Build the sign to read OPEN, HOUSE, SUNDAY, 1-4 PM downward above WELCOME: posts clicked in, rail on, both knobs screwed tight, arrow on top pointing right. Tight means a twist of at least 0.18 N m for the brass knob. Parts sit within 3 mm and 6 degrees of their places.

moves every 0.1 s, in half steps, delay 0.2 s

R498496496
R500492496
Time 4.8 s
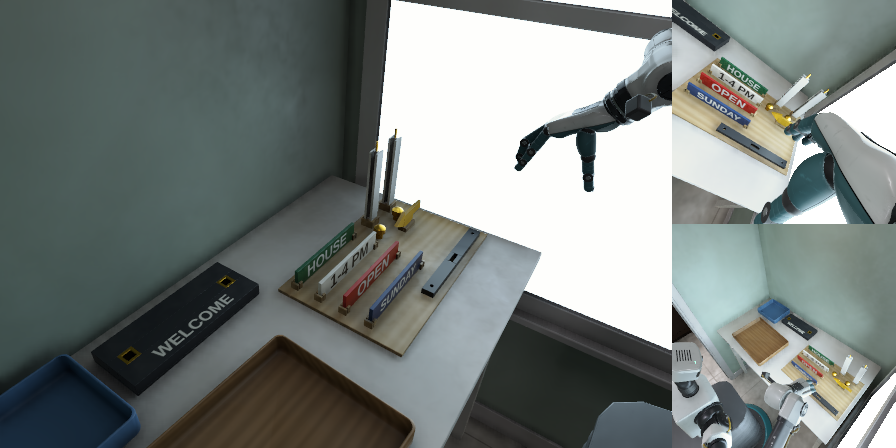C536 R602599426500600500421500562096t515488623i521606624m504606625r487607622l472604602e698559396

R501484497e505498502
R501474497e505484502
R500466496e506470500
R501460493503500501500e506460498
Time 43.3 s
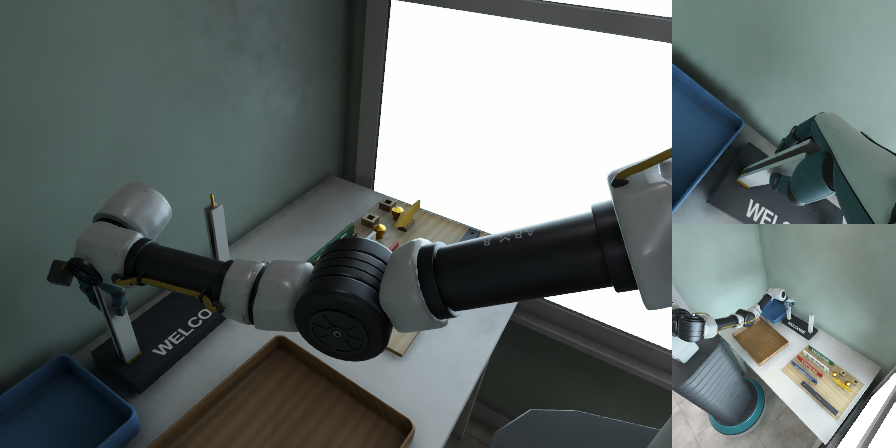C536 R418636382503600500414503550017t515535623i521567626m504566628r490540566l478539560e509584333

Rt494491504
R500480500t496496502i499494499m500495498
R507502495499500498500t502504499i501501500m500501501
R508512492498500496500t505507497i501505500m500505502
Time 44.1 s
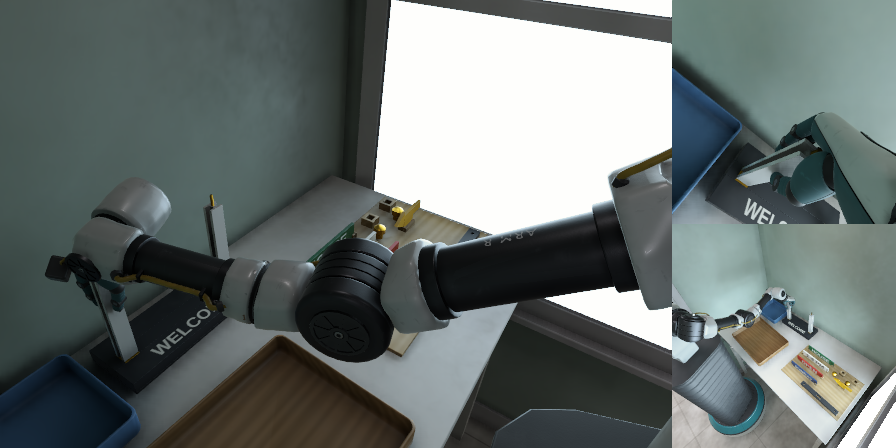C536 R418634382503600500414502550021t515533623i522570626m504569628r490540566l478539560e509584333

R504402498i501502500
R509396501t500495501i501498500m501500499
R536422520i501498500m501499500
R566460540500502500500
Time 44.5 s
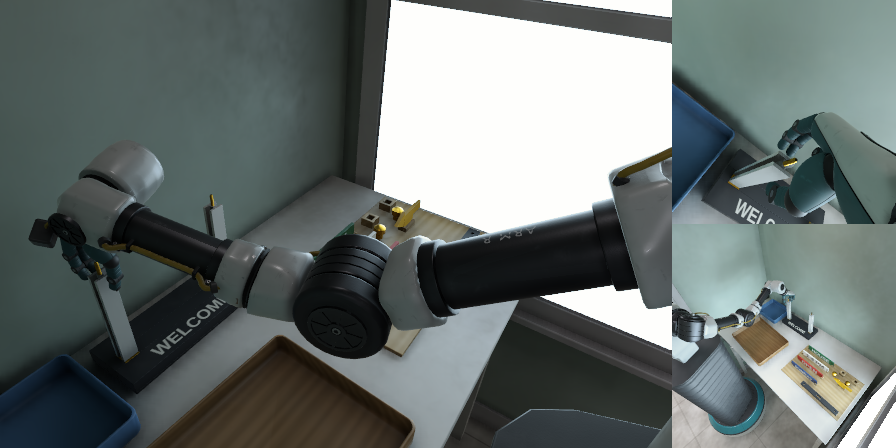C536 R418616382502600500414502550044t515519624i523578626m506578625r490540566l478539560e508582334

R587496555
R593516557498502501500
R593528557
R589532552500502500500
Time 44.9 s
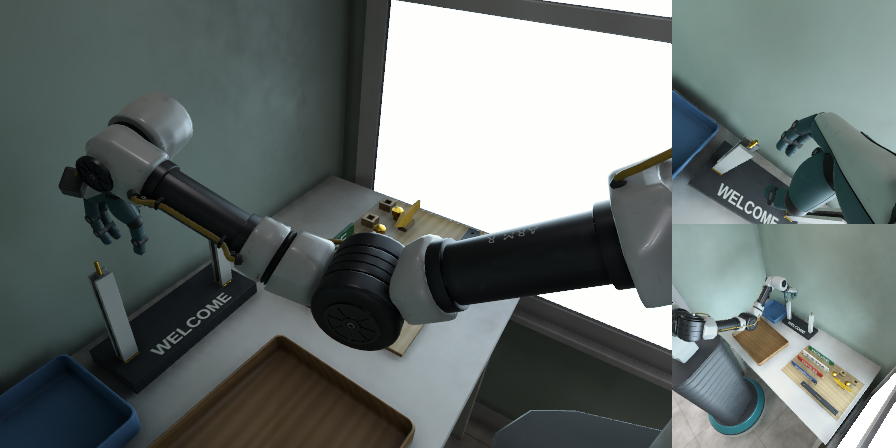C536 R433610391502600501414501551044t515517624i524576625m507577625r490540566l478539560e519591343

R589534552500504500500
R589536552
R587538553500502500500
R587540553500502500500
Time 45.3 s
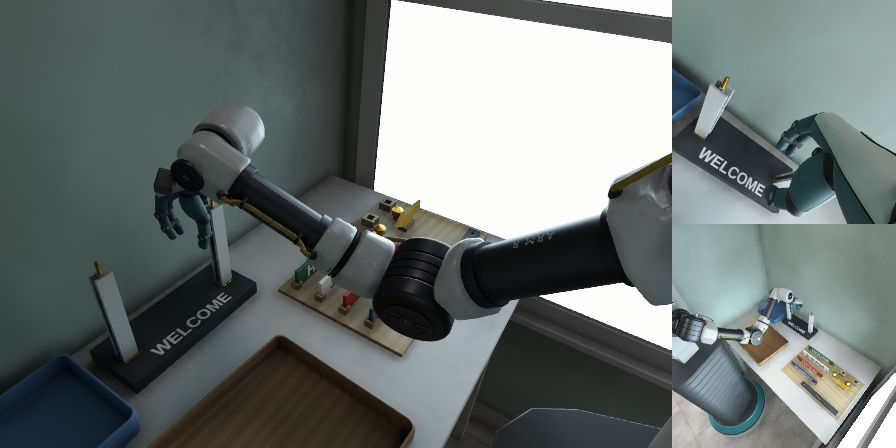C536 R452618404502600500415501553044t515517624i524576625m507577625r490540566l478539560e539598355

R586538551
R586540551500502500500
R587542553
R586542551501502502500
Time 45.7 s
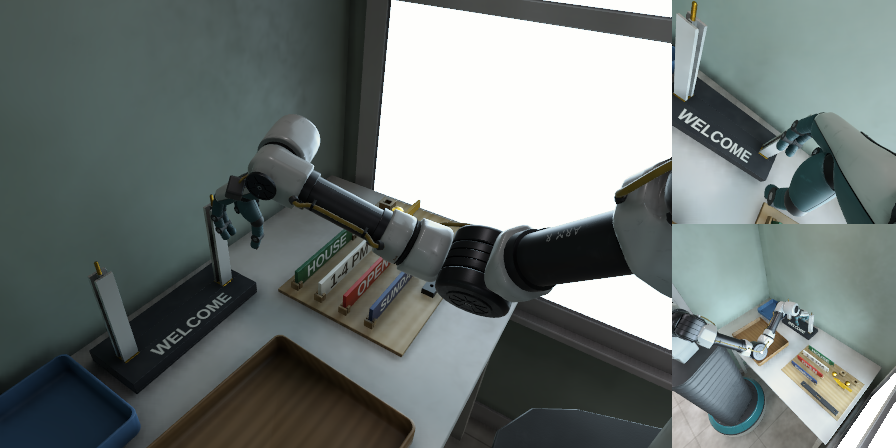C536 R470627415502600500416501554044t515517624i524576625m507577625r490540566l478539560e561598366

R587542553501504502500
R586542551
R584544552500502500500
R584544552500502500500
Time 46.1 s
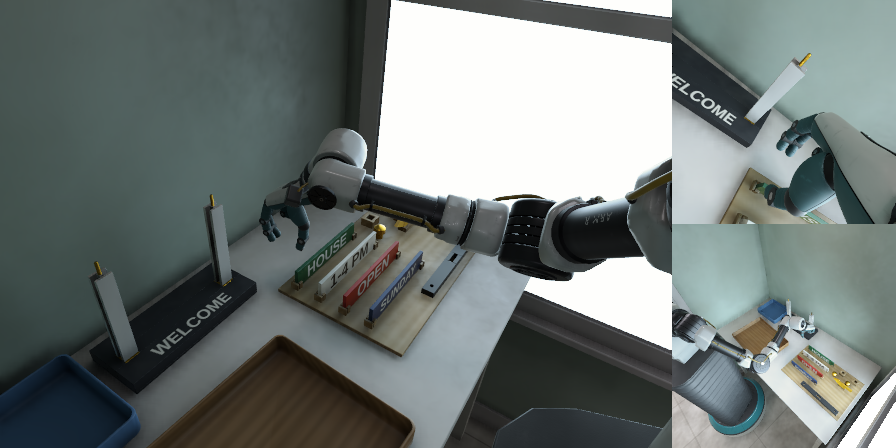C536 R487636426501600500417501555044t515517624i524576625m507577625r490540566l478539560e577593373

R583544550501502502500
R581542549501502502500
R567536542500502500500
R549526530500502500500
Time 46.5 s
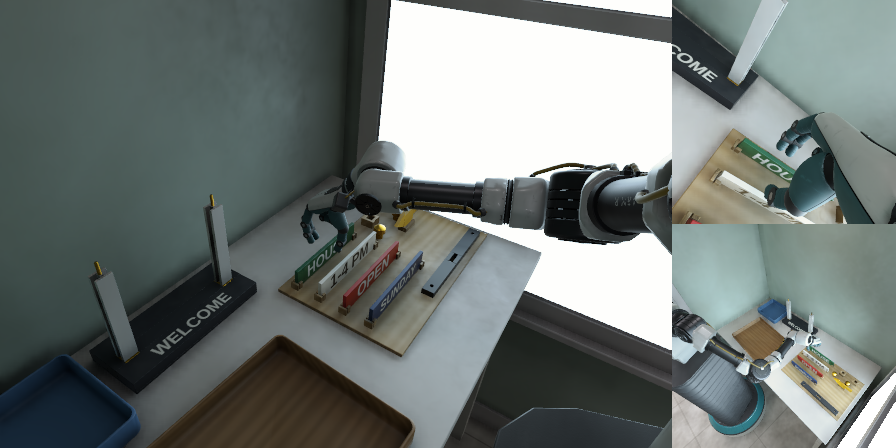C536 R507647439500600500417500556044t515517624i524576625m507577625r490540566l478539560e592581379

R528514515
hold
hold
hold
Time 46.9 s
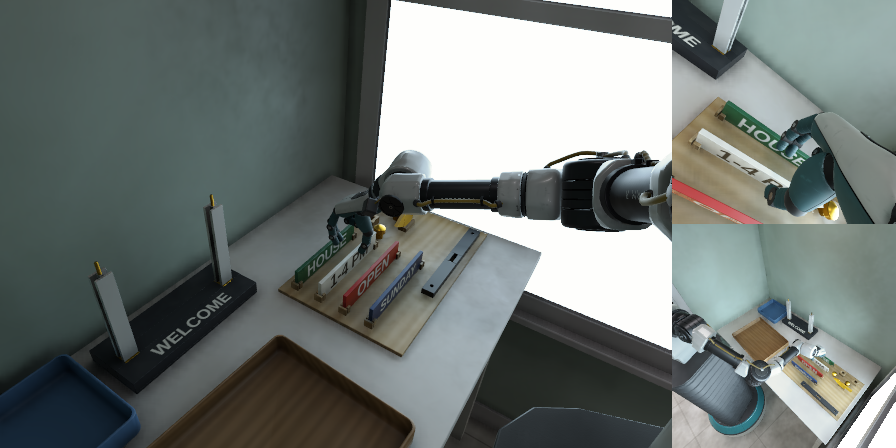C536 R516653445500600500418500557044t515517624i524576625m507577625r490540566l478539560e593580379

hold
R501508497t500505500i500495500m500495500
R501522497
R498536496i500495500m500495500
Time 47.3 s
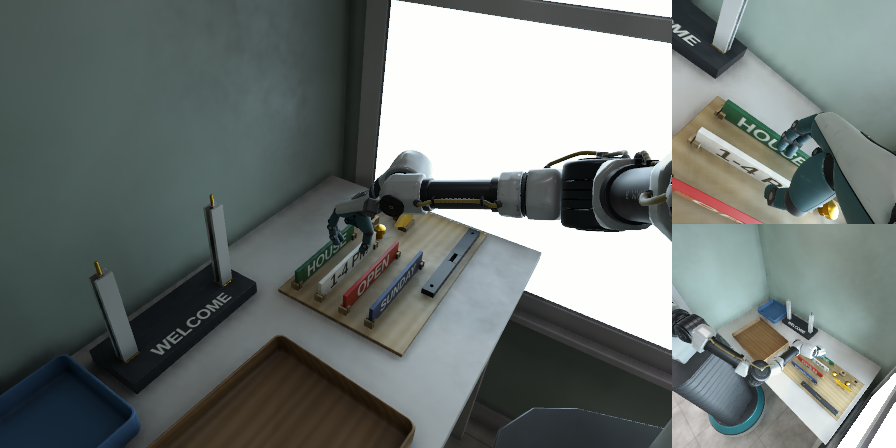C536 R516653445500600500418500557044t515517624i524576625m507576625r490540566l478539560e593581379

R498542496t500503500i500498500
R498536496t501518496i499491498m499491497r500500498l501500498
R498524496t500507499i500496500m500496499r500500499l501500500
Rt501518495i499490498m499490497r500500498l501500498
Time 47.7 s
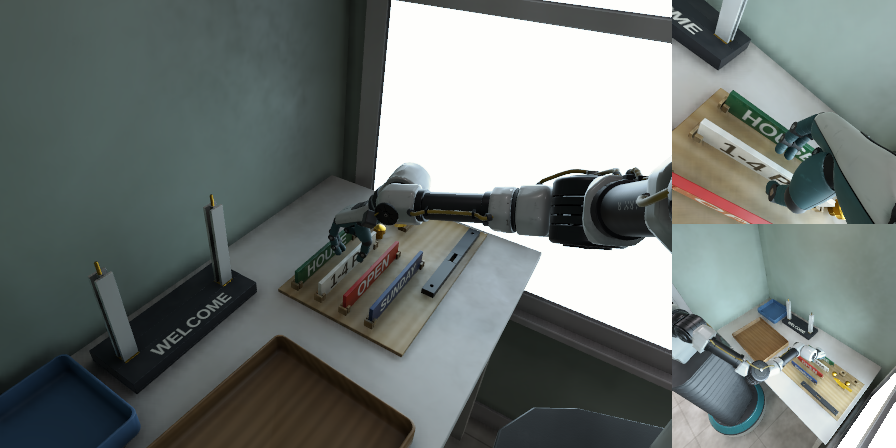C536 R516660445500600500418500557034t515522624i524571625m507571625r490540566l478539560e589586376

Rt499491502i501504501m500504502r500500501l500500501
R501496497
hold
hold
